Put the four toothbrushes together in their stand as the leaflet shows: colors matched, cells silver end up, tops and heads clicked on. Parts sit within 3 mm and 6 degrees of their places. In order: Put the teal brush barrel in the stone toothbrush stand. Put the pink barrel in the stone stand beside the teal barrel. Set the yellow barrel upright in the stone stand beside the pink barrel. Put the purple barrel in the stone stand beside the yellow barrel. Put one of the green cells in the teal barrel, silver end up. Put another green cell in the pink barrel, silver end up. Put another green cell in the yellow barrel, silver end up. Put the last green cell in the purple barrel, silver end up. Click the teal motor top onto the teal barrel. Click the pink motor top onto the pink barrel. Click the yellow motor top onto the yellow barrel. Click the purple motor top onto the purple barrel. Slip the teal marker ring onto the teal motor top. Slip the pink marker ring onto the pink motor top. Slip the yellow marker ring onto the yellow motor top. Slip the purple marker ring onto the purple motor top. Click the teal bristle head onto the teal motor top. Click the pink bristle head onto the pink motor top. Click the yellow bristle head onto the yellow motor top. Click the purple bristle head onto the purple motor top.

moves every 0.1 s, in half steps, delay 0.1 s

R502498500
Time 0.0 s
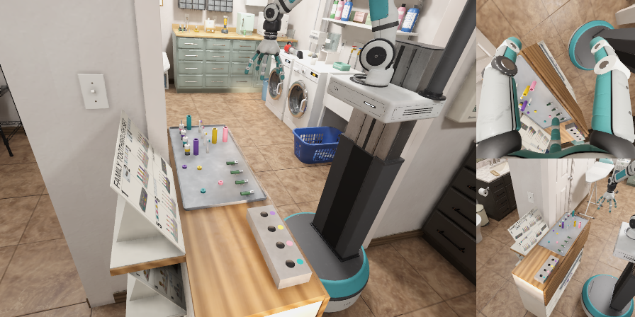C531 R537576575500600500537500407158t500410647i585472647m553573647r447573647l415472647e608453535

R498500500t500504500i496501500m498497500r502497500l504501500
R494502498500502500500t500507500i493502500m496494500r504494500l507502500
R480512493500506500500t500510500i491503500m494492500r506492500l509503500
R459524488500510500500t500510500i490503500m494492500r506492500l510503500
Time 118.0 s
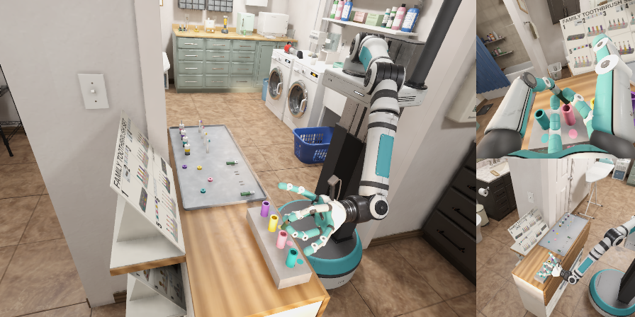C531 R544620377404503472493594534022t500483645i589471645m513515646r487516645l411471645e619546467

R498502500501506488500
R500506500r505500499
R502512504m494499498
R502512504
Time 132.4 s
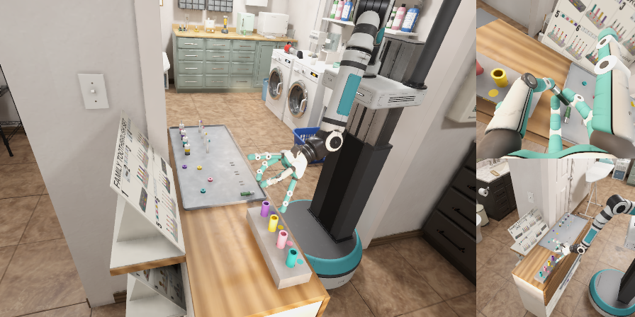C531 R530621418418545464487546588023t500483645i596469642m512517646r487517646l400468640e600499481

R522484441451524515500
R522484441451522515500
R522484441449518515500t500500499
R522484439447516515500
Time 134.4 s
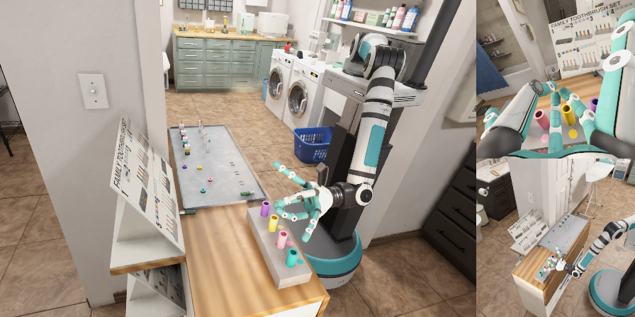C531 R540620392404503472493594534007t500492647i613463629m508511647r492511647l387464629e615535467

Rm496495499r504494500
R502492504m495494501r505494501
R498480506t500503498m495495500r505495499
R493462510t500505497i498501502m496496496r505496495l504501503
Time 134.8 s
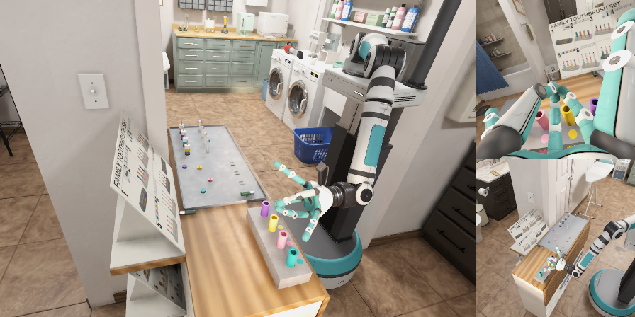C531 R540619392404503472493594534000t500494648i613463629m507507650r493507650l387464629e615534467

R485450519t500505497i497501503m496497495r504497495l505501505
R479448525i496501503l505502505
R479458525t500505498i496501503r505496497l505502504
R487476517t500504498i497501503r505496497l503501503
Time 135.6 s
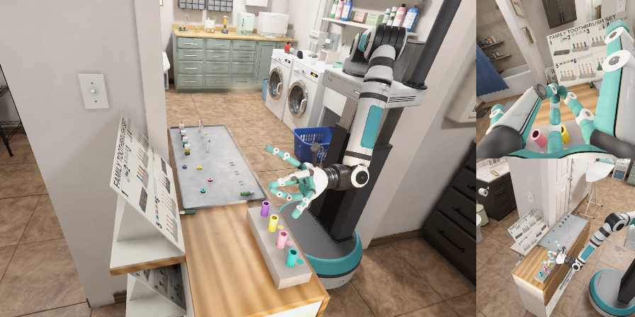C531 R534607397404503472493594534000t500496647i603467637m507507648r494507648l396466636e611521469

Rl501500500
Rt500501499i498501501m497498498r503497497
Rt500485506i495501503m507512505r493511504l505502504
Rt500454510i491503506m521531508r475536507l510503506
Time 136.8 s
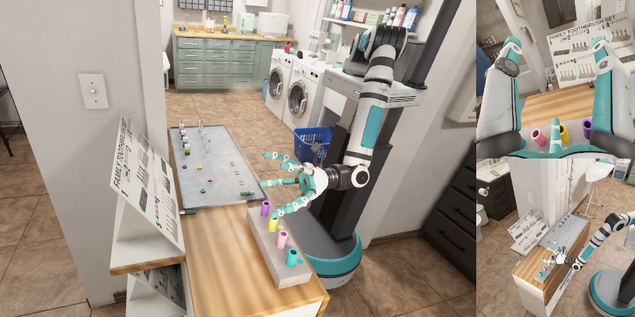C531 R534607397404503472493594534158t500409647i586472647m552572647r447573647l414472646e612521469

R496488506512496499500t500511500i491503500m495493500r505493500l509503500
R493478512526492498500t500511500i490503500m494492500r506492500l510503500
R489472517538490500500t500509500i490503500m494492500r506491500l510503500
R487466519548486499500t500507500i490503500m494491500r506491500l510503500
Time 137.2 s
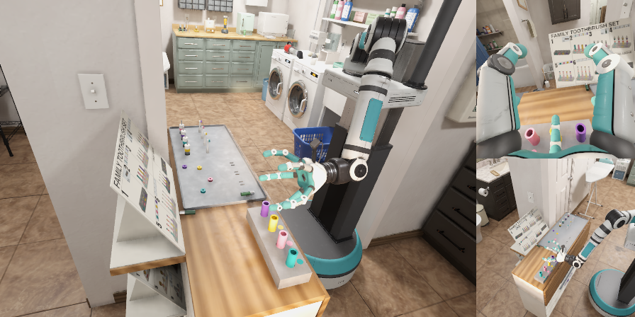C531 R533604398405507469491588547141t500422647i575476647m546564647r454564647l425476647e610516471

R487466521552482499500t500505500i490503500m493491500r507491500l510503500
R487466519552480501500t500505500i490504500m493491500r507491500l511504500
R487468517554478503500t500506500i490504500m493491500r507491500l511504500
R489470515552476505500t500507500i490504500m493491500r507491500l511504500
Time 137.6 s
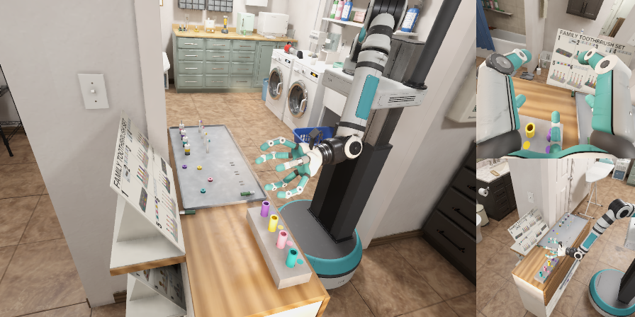C531 R530598402410520461482563575119t500429647i563480647m539553647r461553647l437480647e607501477

R489470517551476507500t500508500i489503500m493490500r507490500l511503500
R489472517551474507500t500508500i489503500m493490500r507490500l511503500
R487472517551472507500t500509500i489503500m493490500r507490500l511504500
R489472515549470509500t500509500i489504500m493490500r507490500l511504500
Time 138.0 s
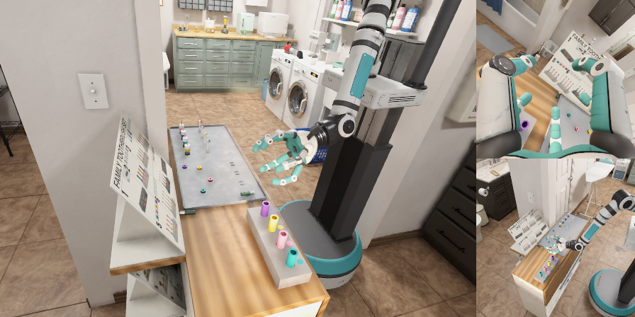C531 R527592405418533454460523588091t500440647i549484647m530541647r470541647l452484647e604487486

R491474515547470511500t500509500i489504500m493490500r507490500l512504500
R491474515547470513500t500509500i488504500m493490500r507490500l512504500
R489474513545468513500t500510500i488504500m493490500r507490500l512504500
R491476513543466513500t500511500i488504500m493490500r507490500l511504500
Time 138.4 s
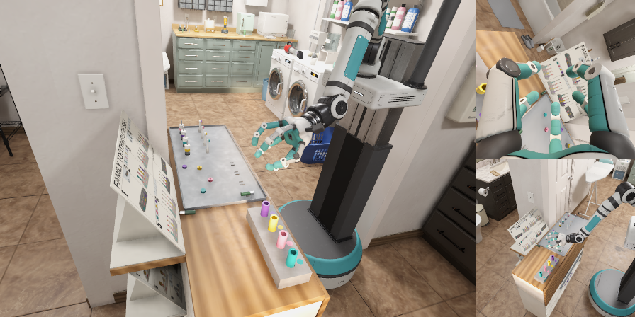C531 R525587407424541449441491581068t500450647i538488647m522531647r478531647l463488647e603481492

R491476515543466515500t500511500i488504500m493490500r507490500l511504500
R491476515543466515500t500511500i488504500m493490500r507490500l512504500
R491478513543466515500t500511500i488504500m493490500r507490500l512503500
R491476513541464518500t500512499i488504499m493491499r507491499l512503499
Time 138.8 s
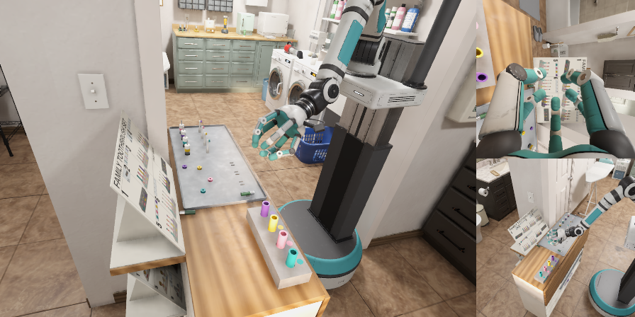C531 R523583409433550446426460554041t500464647i524492647m515520647r485520647l476493647e602475498

R491478513539462520500t500512499i493502499m496495499r504495499l506502499
R491478513539462520500t500512499i494502499m497496499r503496499l505502499
R493478512539462520500t500511500
R493476512537462520500t500501500i497501499m498498499r502497499l503501499
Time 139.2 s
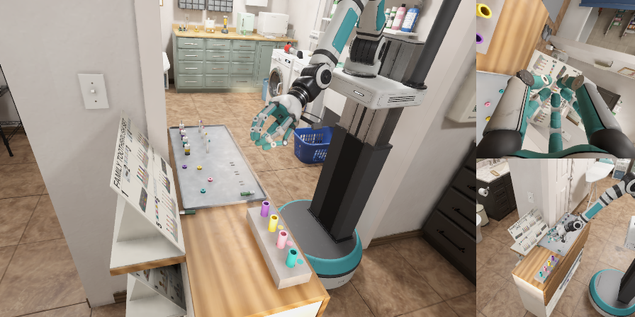C531 R521579411441558444425435511018t500480646i514495647m509512646r491513646l485495646e601471505

R491478513537462520500t500502498i492502496m495493496r505493496l508502496
R491478511535460520500t500501500i500499500m500500501r500500501l501500500
R493480512535460520500t500504501i501499501m501501501r499501501l499500501
R493480512535460520500
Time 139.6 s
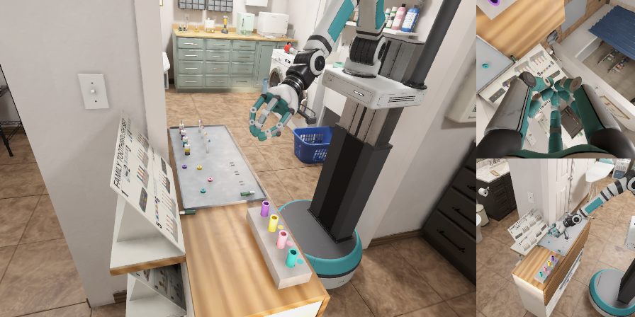C531 R519575413448564444437426475013t500482646i511495645m508510646r493510646l489496645e601469508

R493478510533460520500t500501500i501501500m500501500l499500500
R493480512531462520500t500502500i501500500m500501500l499500500
R491482513531462520500t500502500i501500500
R491482513533460520500
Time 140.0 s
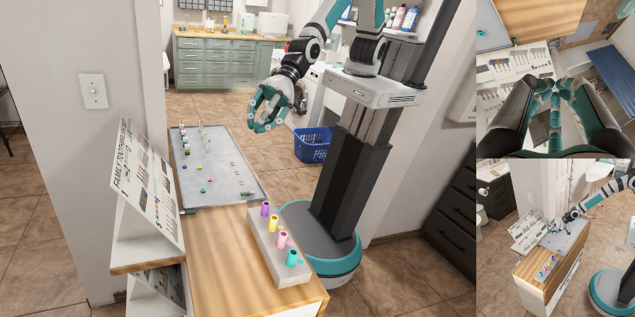C531 R517571415454571446466430437013t500485647i513496646m508512646r492511647l487496646e601467511

R493480512533458520500
R493478512531458520500
R491478513531458520500
R493478512533456520500m500499500
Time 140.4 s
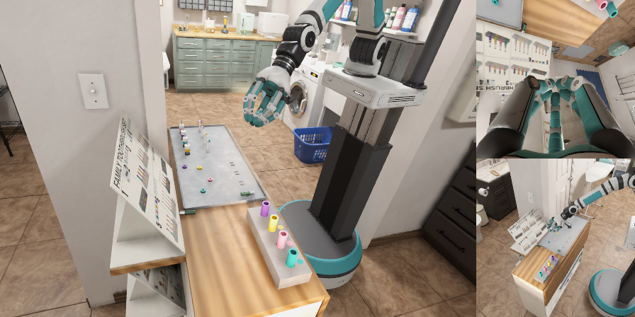C531 R515567417459577450500446416013t500486647i514495646m508512646r492511647l486496646e600466512

R493478510533456520500
R493480510531456520500
R493480512531456520500
R493478512531456518500
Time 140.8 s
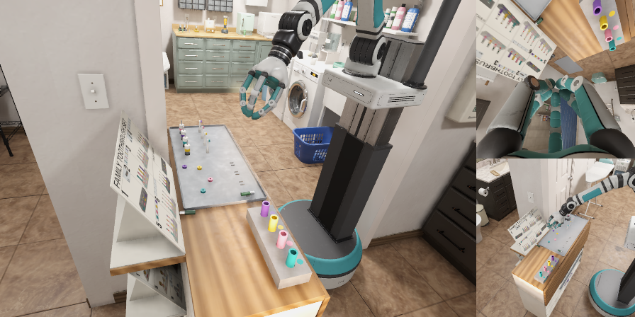C531 R513563419462582456537470412012t500486647i514495646m508511646r492511647l486496646e600466513

R493476512531456518500
R491478513533456518500
R491478511533456516500
R493476510531456516500
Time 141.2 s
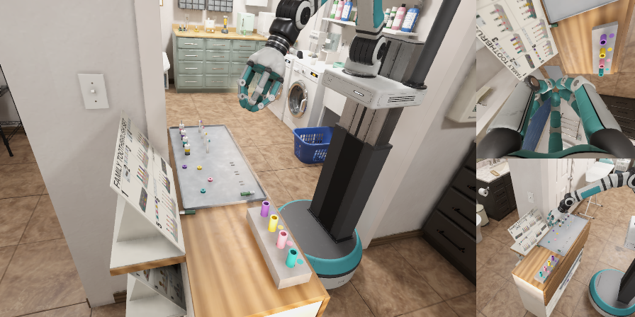C531 R511559421464587465568498426012t500486647i514495646m508511646r492511647l486496646e599467512

R493476512531456516500
R491474515533456514500
R491474513533456514500
R491474513533456514500
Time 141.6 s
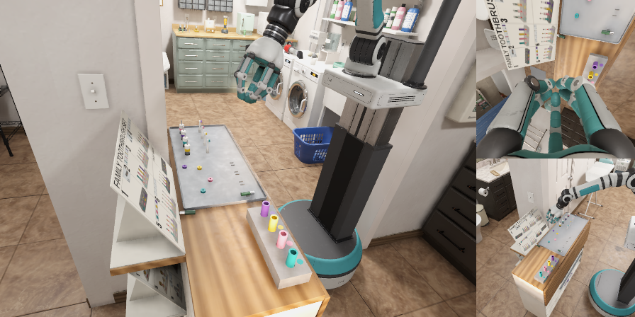C531 R509554423465590473585519452012t500486647i514495646m508511646r492511647l486496646e599468511

R489472515535456512500
R489468517535456512500
R487470517535456510500
R487478517533462508500
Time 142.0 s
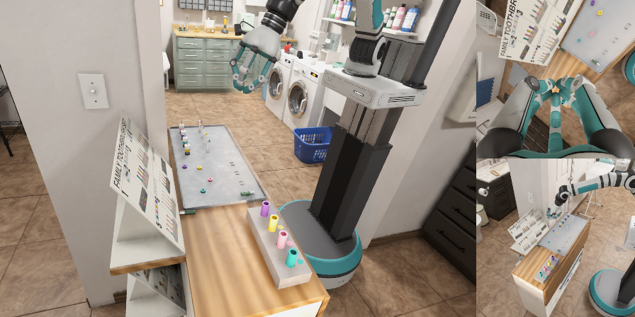C531 R506548426463592485593536490012t500486647i514495646m508511646r492511647l486496646e598469510

R489488517526470504500
R493496512516480503500
R496500508508490502500
hold
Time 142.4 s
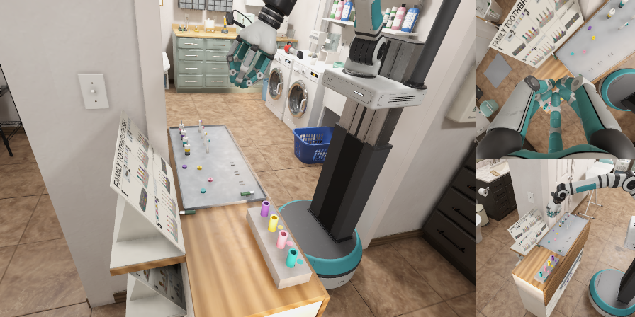C531 R504547429462592493591539516012t500486647i514495646m508511646r492511647l486496646e596472508

hold
hold
B503502500
B511506500
B522511500
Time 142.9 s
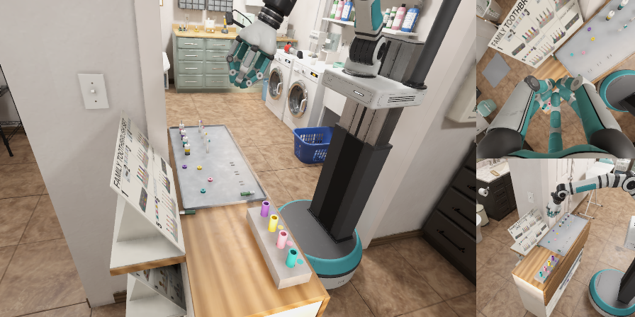C531 R503546428462592493591539516012t500486647i514495646m508511646r492511647l486496646e594472506

B531515500
B537518500
B540520500
B539520499
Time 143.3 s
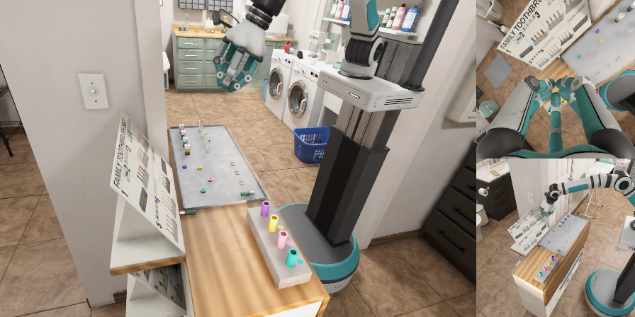C531 R494547418462592493591539516012t500486647i514495646m508511646r492511647l486496646e586472496

B534518499
B527514500
B518509500
hold
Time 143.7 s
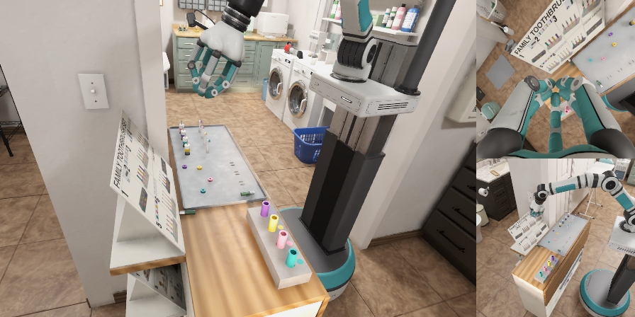C531 R482547405462592493591539516012t500486647i514495646m508511646r492511647l486496646e575472484

hold
hold
hold
hold
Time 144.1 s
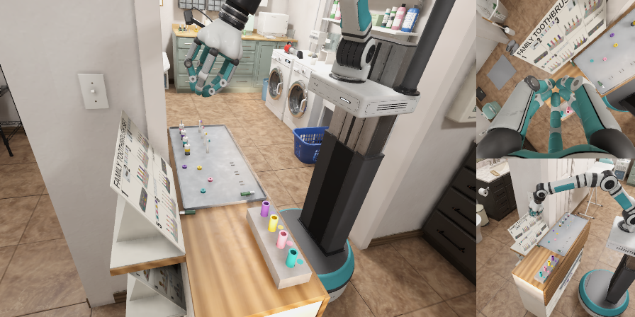C531 R482546405462592493591539516012t500486647i514495646m508511646r492511647l486496646e574472483

hold
hold
hold
R502498504
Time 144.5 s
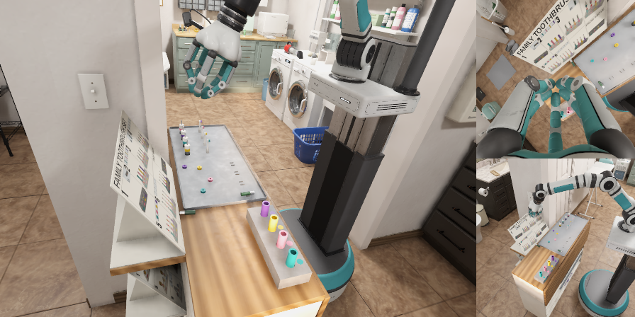C531 R481547404462592493591539516012t500486647i514495646m508511646r492511647l486496646e574472482

R502502504
R500510502e498516496
R500518502e498526498
R502526504e498534498
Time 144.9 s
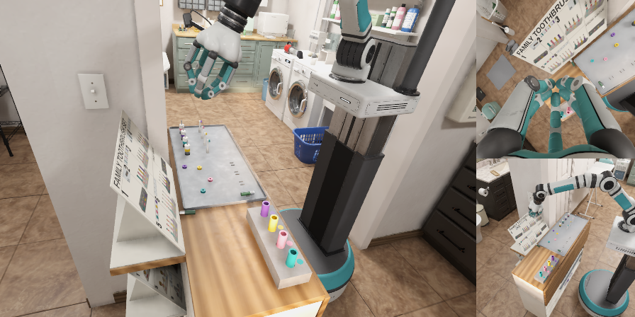C531 R481549404462592493591539516012t500486647i514495646m508511646r492511647l486496646e574475482

R502530504e500538498
R502538504e498542498
R502546504e498544496
R502548504e498546496
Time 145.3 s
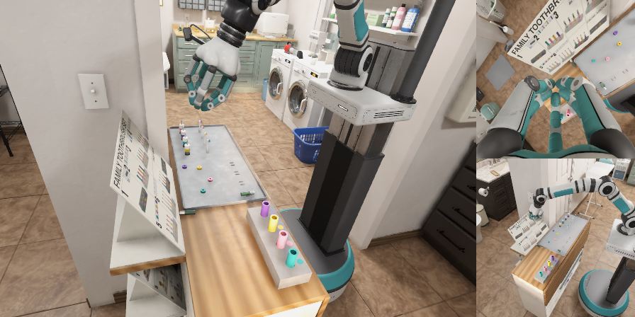C531 R481556404462592493591539516012t500486647i514495646m508511646r492511647l486496646e574481482

R500544504e498546496
R500538504e498544498
R502540504e498544498
R502540502e498544496
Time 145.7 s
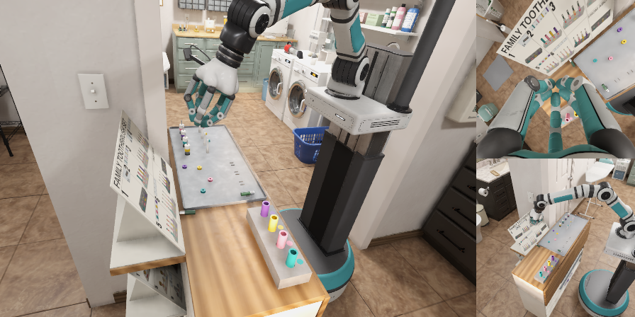C531 R481567404462592493591539516012t500486647i514495646m508511646r492511647l486496646e574490482

R502536502e498542496
R502534502e498542498
R502538504e498544498
R500536504e498544498
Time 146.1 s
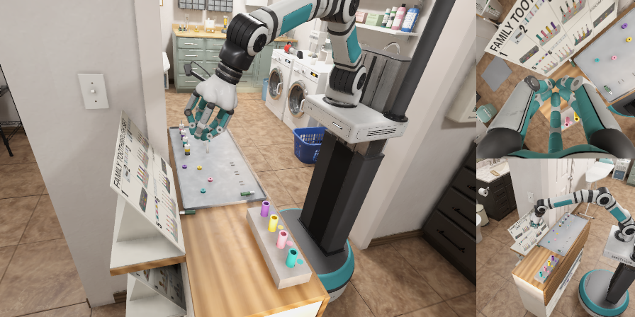C531 R481576404462592493591539516012t500486647i514495646m508511646r492511647l486496646e574499482

R500538504e498544498
R502538504e498544498
R502540504e498544498
R502536502e498544498
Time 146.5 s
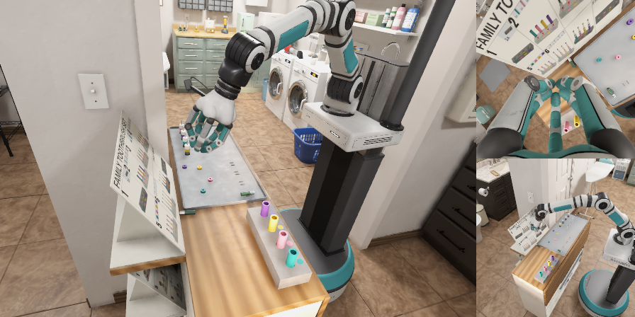C531 R481586404462592493591539516012t500486647i514495646m508511646r492511647l486496646e574511482

R502538502e498544496
R502538502e498544498
R500538504e498544498
R500538504e498544498
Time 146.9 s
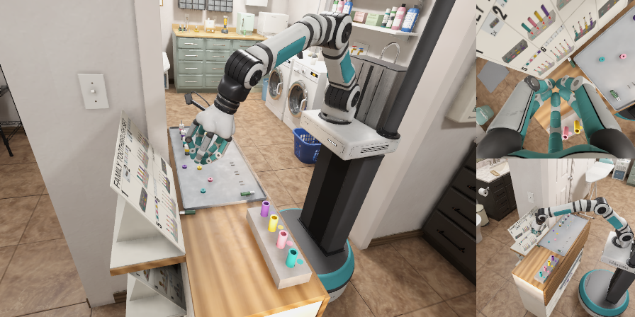C531 R481594404462592493591539516012t500486647i514495646m508511646r492511647l486496646e574518482

R502538504e498544498
R502542502e498544498
R502540502e498544498
R500538504e498544498
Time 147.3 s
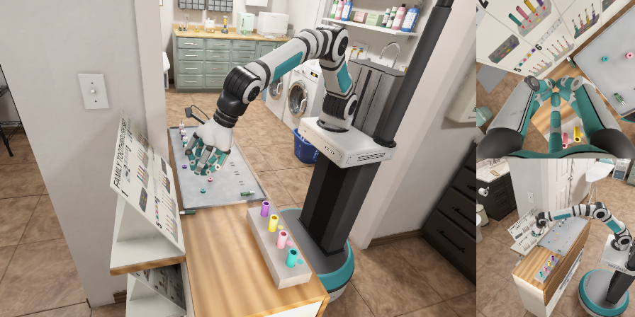C531 R481604404462592493591539516012t500486647i514495646m508511646r492511647l486496646e574529482

R500538504e498544498
R502536502e498544498
R502538502e498544498
R502538502e498544498
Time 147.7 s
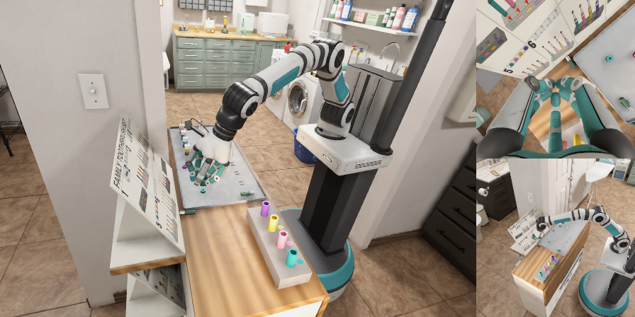C531 R481612404462592493591539516012t500486647i514495646m508511646r492511647l486496646e574536482

R500532504e498542498
R500524504e500540500
R502516504e500528500
R502508502
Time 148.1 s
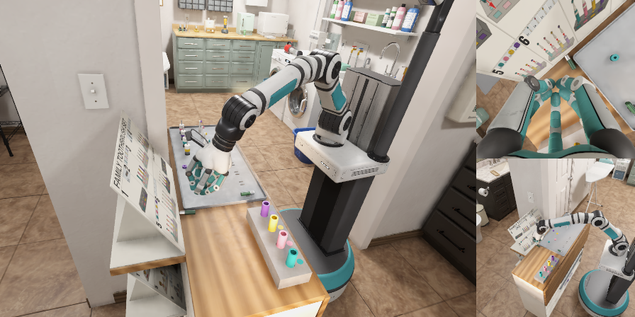C531 R481620404462592493591539516012t500486647i514495646m508511646r492511647l486496646e574546482

hold
hold
hold
hold
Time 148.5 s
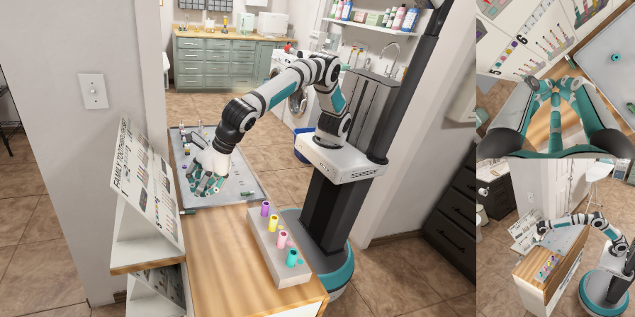C531 R481621404462592493591539516012t500486647i514495646m508511646r492511647l486496646e574546482

R500500506
R496504508
R489512517
R480524527
R470538538
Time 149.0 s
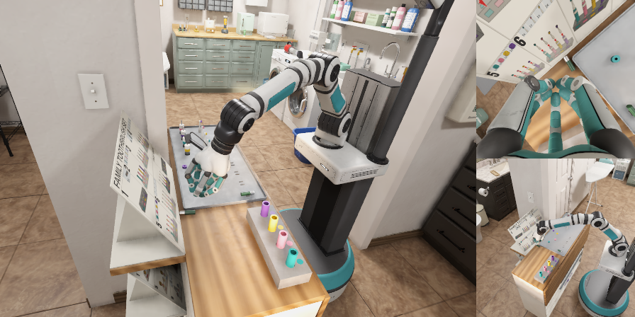C531 R480623405462592493591539516012t500486647i514495646m508511646r492511647l486496646e573546483

R464550542
R474550532
R489542517
R500524506
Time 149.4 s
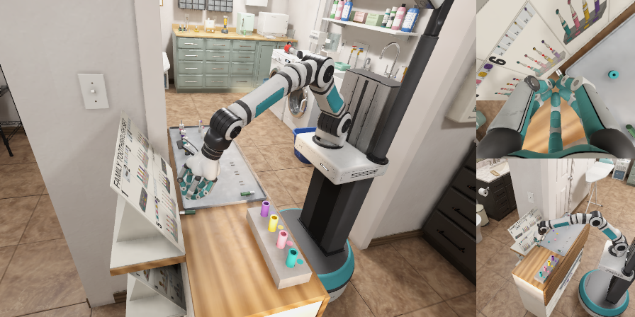C531 R473633412462592493591538516012t500486647i514495646m508511646r492511647l486496646e569548484

R502510504
hold
hold
R500498502
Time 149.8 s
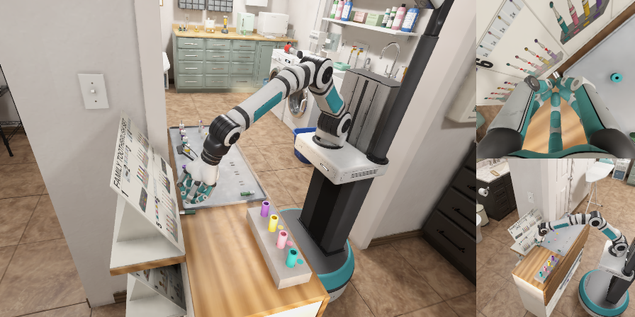C531 R473637413462592493591539516012t500486647i514495646m508511646r492511647l486496646e568549484

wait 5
R500500502
R500506502
R500522502
R500536504500502500500
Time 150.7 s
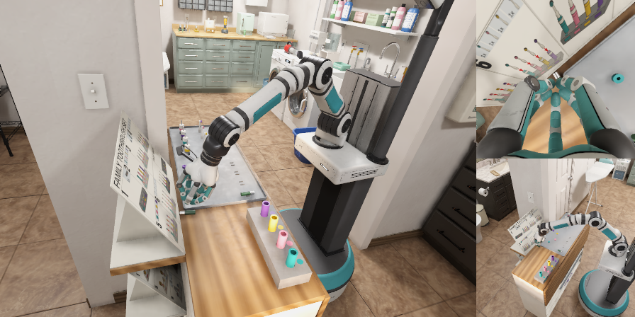C531 R473638413462592493591539516012t500486647i514495646m508511646r492511647l486496646e568549484

R500542504
R500538502
R500524502
R500510502
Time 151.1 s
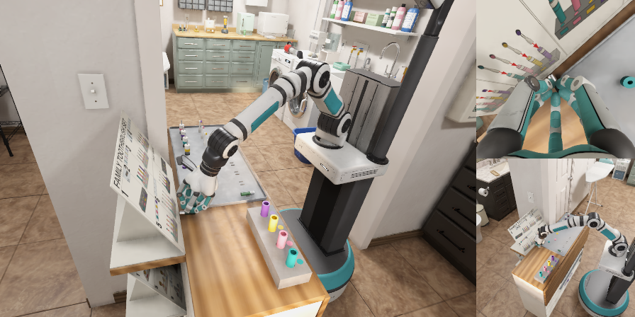C531 R472647413462592494591538515012t500486647i514495646m508511646r492511646l486496646e566552482

Rm500501500
hold
Rr500502501
Rm499502501
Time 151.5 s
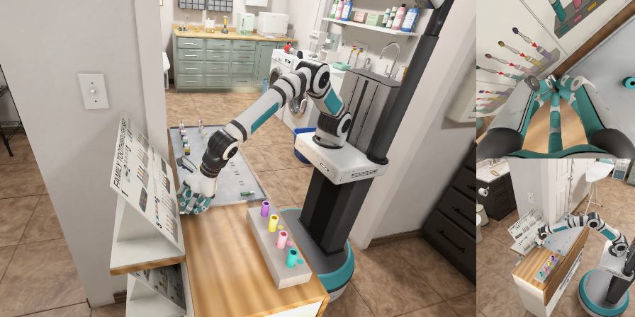C531 R472648413462592493591539515012t500486647i514495646m509511646r491510646l486496646e566552482

hold
R502500504r500503501
R506500504
R510500503
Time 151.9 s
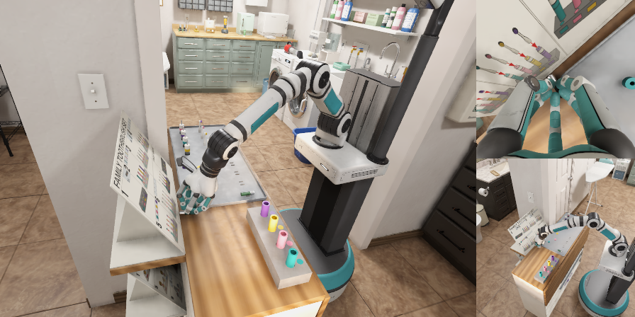C531 R472648413462592493591539515012t500486647i514495646m509511646r491510646l486496646e566552482

R520500505m499503501r501504501
R528500504
R532500502r501504502
R532500500
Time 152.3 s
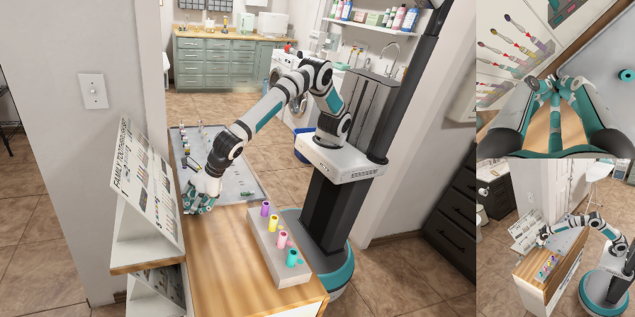C531 R477647413462592493591539515012t500486647i514495646m509511647r492511646l486496646e568550483

R532502500r500504502
R532502500
R532502498r500505502
R532502498m498503500
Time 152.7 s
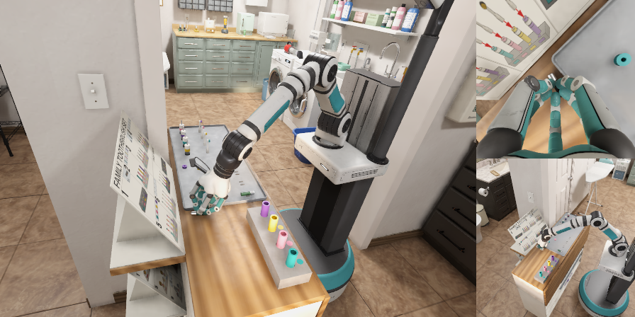C531 R483647413462592493591539515012t500486647i514495646m509511647r492510646l486496646e572547483

R532502498
R530502500r500506502
R532502500
R532502498m498503501
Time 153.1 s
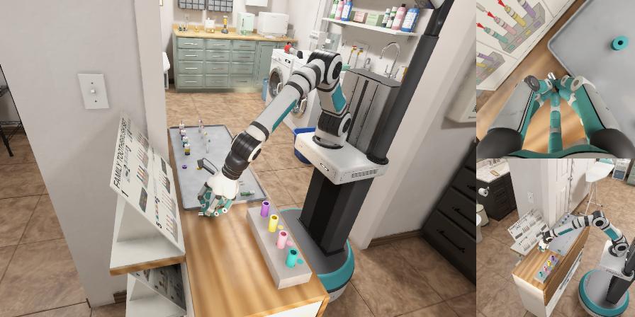C531 R489647412462592493591539515012t500486647i514495646m509511646r491511647l486496646e575544484

R524502501m498504502
R514502501
R508500502m501505503r501500500
Rm502506503r501499499
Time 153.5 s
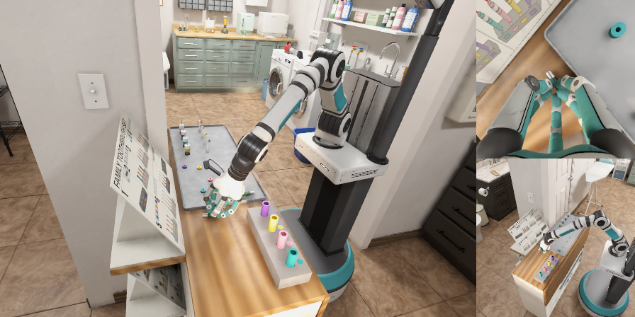C531 R493648412462592493591539515013t500486647i514495646m505510645r491516648l486496646e577543484

Rm503506503r501498499
Rm504506504r500497499
Rm504507504r500497499
Rm505507504r500497499
